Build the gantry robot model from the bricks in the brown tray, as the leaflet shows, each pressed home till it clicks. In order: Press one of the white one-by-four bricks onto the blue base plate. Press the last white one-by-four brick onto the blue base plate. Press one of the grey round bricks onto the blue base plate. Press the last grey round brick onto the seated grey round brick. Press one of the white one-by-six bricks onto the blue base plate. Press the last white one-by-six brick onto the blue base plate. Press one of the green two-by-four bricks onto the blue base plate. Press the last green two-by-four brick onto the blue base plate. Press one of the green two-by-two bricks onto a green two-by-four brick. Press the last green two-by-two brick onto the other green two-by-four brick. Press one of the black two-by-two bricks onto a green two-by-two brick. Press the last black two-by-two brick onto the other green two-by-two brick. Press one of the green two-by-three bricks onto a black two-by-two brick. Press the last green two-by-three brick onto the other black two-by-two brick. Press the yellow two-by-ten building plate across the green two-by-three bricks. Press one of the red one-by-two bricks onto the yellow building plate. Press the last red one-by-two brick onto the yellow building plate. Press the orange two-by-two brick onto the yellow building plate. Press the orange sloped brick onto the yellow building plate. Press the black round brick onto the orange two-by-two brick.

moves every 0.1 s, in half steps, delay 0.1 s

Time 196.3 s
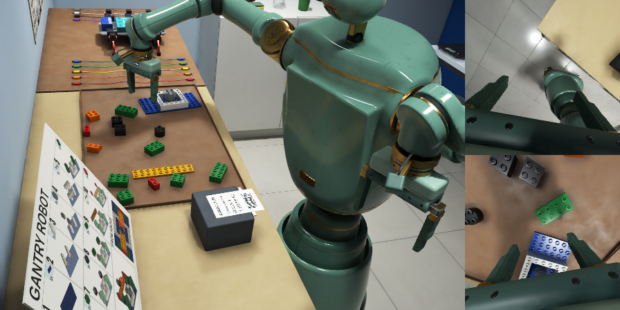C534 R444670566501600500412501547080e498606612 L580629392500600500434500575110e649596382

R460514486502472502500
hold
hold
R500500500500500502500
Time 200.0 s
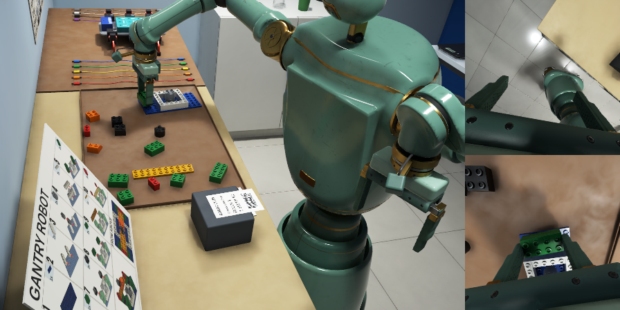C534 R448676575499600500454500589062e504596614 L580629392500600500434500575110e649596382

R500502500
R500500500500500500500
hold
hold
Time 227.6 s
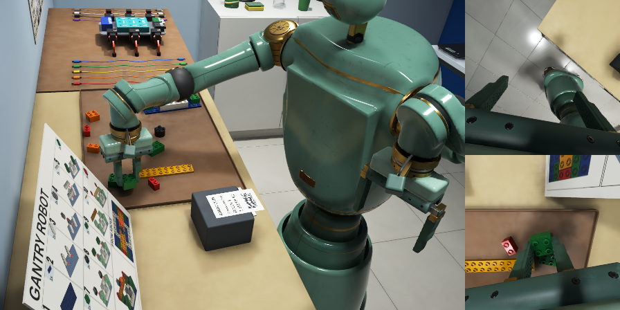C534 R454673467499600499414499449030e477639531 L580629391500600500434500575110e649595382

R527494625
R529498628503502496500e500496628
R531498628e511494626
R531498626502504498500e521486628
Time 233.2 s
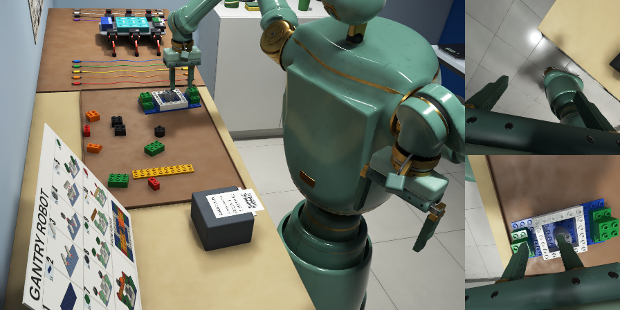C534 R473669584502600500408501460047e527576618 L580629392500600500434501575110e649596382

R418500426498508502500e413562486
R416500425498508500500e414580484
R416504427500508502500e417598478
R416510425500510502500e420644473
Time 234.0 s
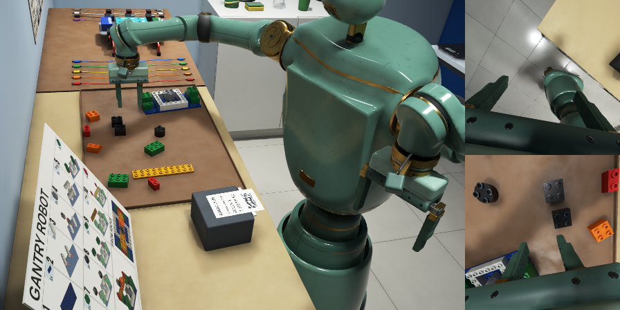C534 R437672553502600499404501472047e491623604 L580629392500600500434501575110e649596382

R460510462502502502500
R481504482
hold
hold
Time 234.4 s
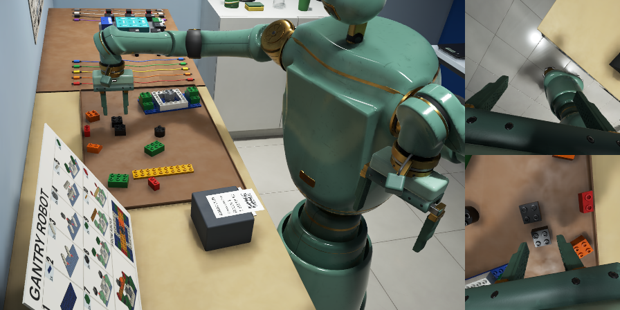C534 R430674546501600500403501474047e484633591 L580629392500600500434501575110e649596382

hold
R502514500
R504528501500498502500
R504532503
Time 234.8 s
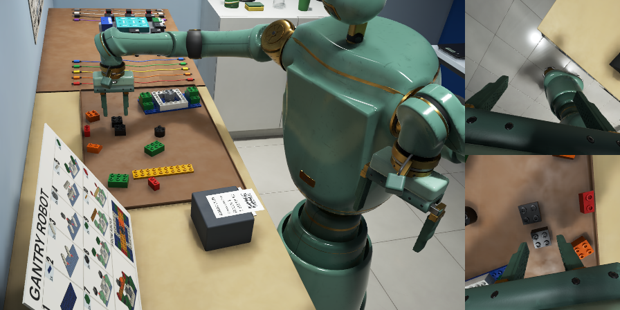C534 R430677546500600500404500473047e484634592 L580629392500600500434500575110e649596382

R502526502
R500518500
R500508500
R500502500
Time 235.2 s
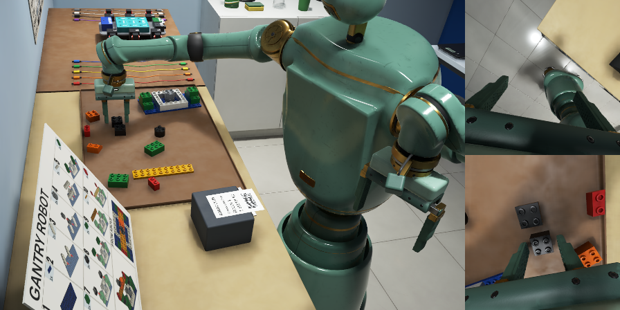C534 R430681546500600500404500473047e485635592 L580629392500600500434500575110e649596382

hold
R502500500
R502500500500500500460
R500498500500500500460
R500498500500500500466
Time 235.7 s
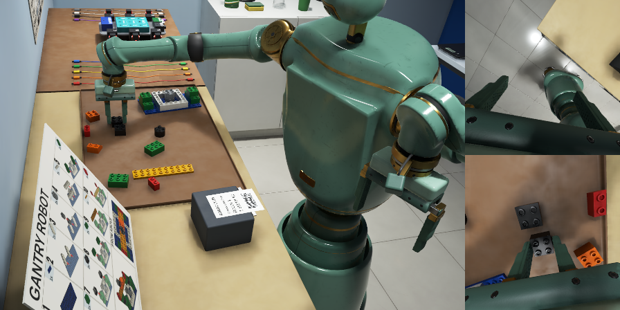C534 R430682546500600500404500473031e485636592 L580629392500600500434500575110e649596382

hold
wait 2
R512474521500496500500
R524452543500492500500
R540442569500490500500
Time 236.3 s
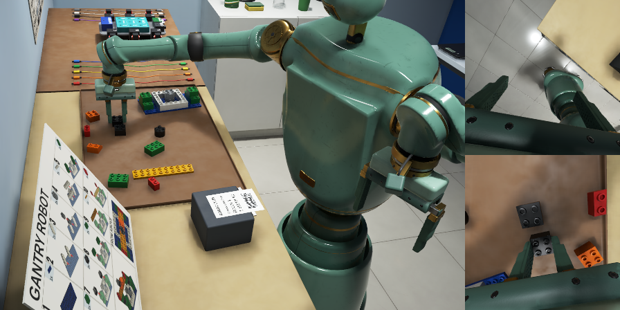C534 R431680547500600500404500472030e486634594 L580629391501600500434500575110e649596382

R551444587500488500500
R554450590500484500500
R552458583500484498500e565320547
R544470569500488498500
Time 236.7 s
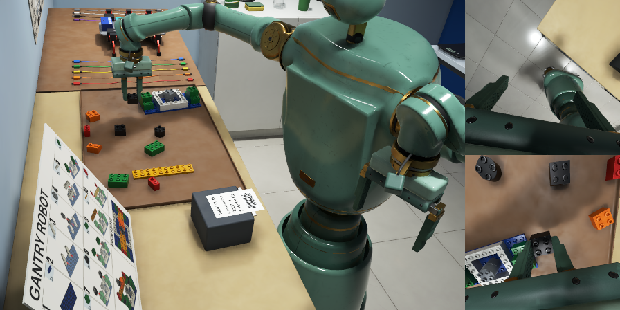C534 R441669564499600500407499463030e496609610 L580629392500600500434500575110e649596382

R534486557498492500500
R520502536
R508510514500498498500
R502510502
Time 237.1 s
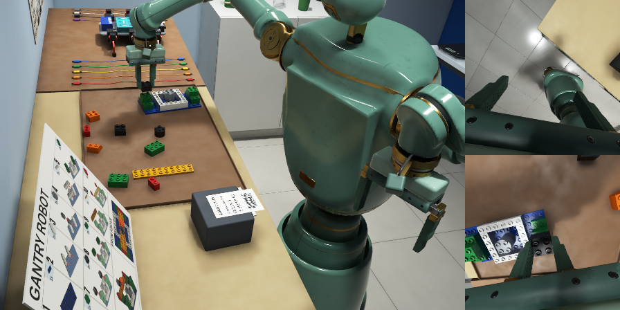C534 R448665576499600499410499457030e506589614 L580629392500600500434500575110e649596382

hold
hold
hold
R500506502
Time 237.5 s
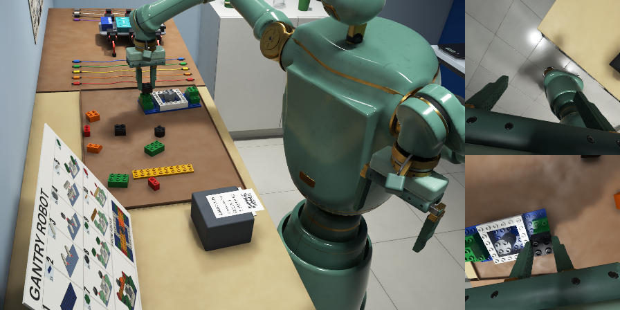C534 R448667576500600500410500457030e505590614 L580629392500600500434500575110e649596382

R497512506
R497510504
R500508502
R500506500
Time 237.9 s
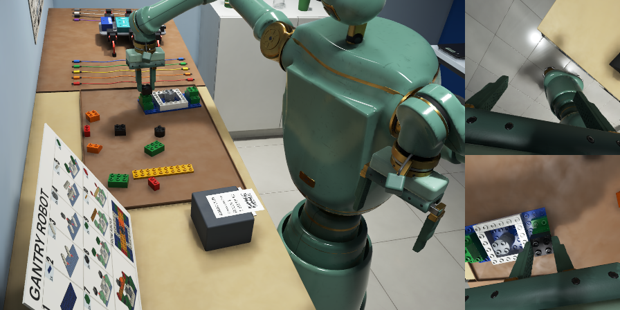C534 R448669577500600500410500457030e505591614 L580629392500600500434500575110e649596382

R500506500
R500508500
R502512502
R502518502
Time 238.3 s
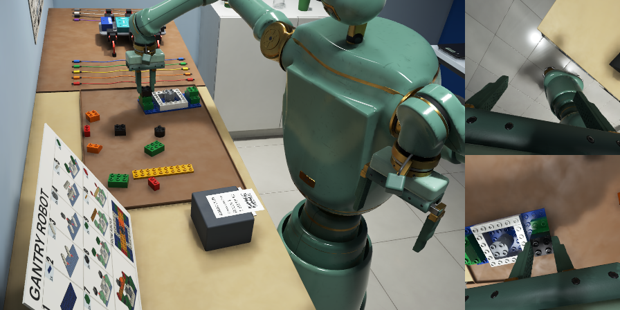C534 R448670576500600500410500457030e505592614 L580629392500600500434500575110e649596382

R502522502500498498500
R502520500
hold
R502512500
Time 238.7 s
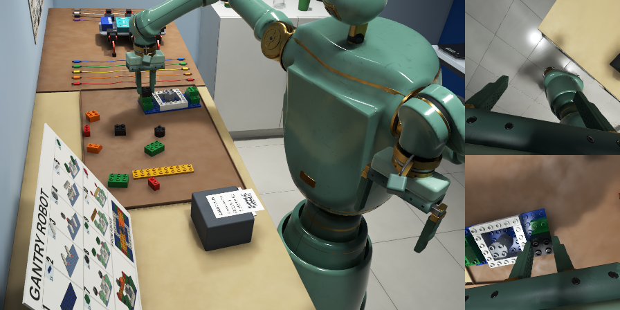C534 R448671576500600500410500457031e504592614 L581629391500600500434500575110e649596382

R502506502
hold
hold
R500500500500500500500
hold
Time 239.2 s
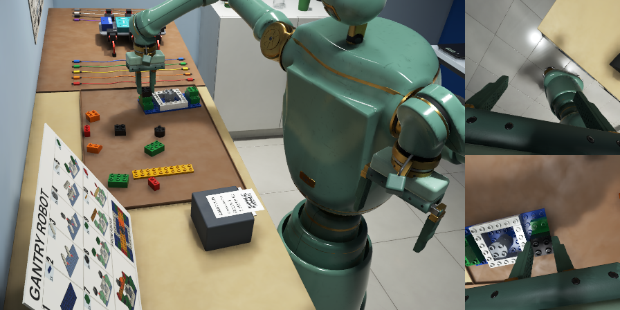C534 R448671577500600500410500456030e504592614 L580629392500600500434500575110e649596382

hold
hold
R500500502500500500514
R500500502500500500508
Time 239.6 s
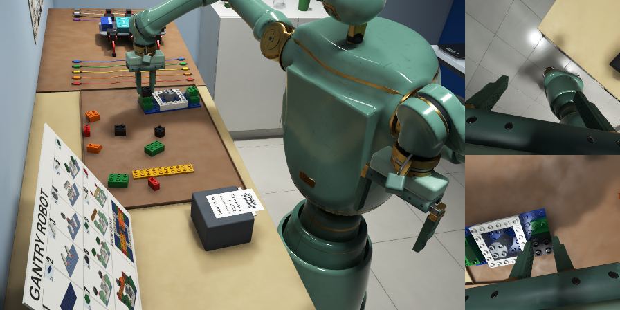C534 R448671577500600500410500456035e504592614 L580629392500600500434500575110e649596382

hold
hold
R502498500
R502478500
R502454498500500498500
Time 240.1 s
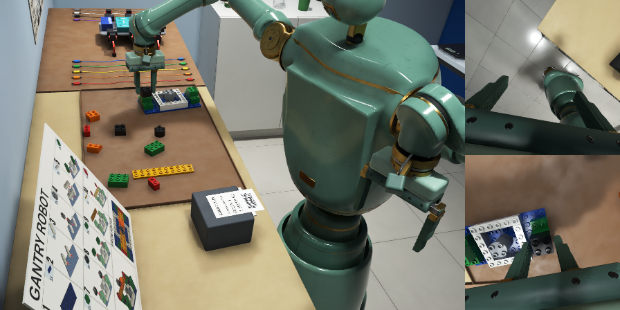C534 R448671577500600500410500456038e504592614 L580629392500600500434500575110e649596382

R497460483500502498500
R490484466498506500509
R482502442498508500500
R478506421500510498500
